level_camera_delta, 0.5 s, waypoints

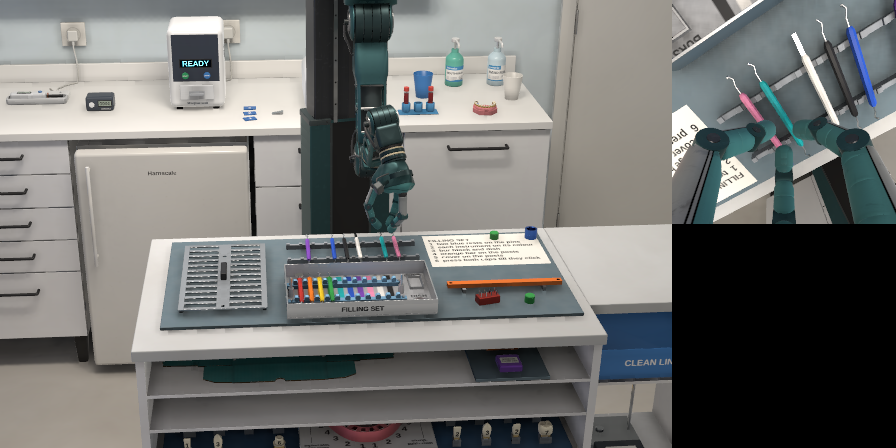R 121 1052 2344, -12 99 0, -56 -6 83, 20, tips 0 -18 152, 16 9 152, -16 9 152. Base. Camera 1139, 0 41 91, 100 0 0

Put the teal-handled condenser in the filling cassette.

R500547500499501500501t500501500i500500500m500500500 B500500500
